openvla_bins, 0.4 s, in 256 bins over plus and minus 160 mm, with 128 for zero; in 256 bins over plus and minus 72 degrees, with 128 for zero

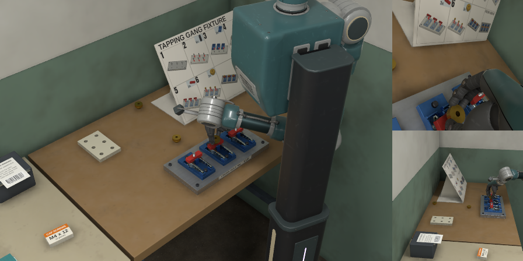R 57 23 1697, 1 74 67, 25 -65 72, 21, tips 16 31 123, 24 64 124, 6 70 126, -10 43 56, -22 42 51. Base. Camera 1159, 0 -78 -62

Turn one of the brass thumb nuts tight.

129 122 123 128 128 128 81 128 122 128 128 135 128 128 134 128 128 128 130 128 128 128 128 128 128
